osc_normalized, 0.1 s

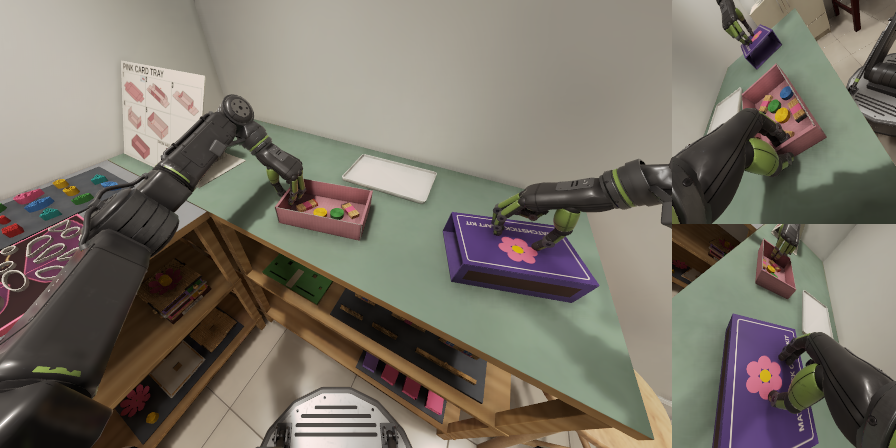R 396 -358 878, 1 0 -100, 67 74 0, 50, tips 15 14 124, 24 79 125, 7 79 125, -10 41 66, -21 39 59. L 572 123 832, -1 -1 -100, 29 96 -1, 2, tips 15 -37 124, 24 -54 126, 6 -54 125, -10 -40 62, -21 -39 56. Base. Head 0 45. Camera 103 -1 1204, 71 0 -71, 0 -100 0

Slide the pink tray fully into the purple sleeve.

[0.001, 0.002, -0.006, 0.000, 0.000, 0.000, -0.06, 0.007, -0.007, 0.005, 0.000, 0.000, 0.000, 0.000, 0.000, 0.000, 0.000, 0.000, 0.000, 0.000, 0.000, 0.000, -0.045, -0.083, 0.000, 0.001, 0.000, -0.010, 1.00, 0.000, 0.000, 0.000, 0.000, 0.000, 0.000, 0.000, 0.000, 0.000, 0.000, 0.000, -0.007, 0.000, 0.000, 0.000, 0.000, 0.000, 0.000, 0.000, 0.000]
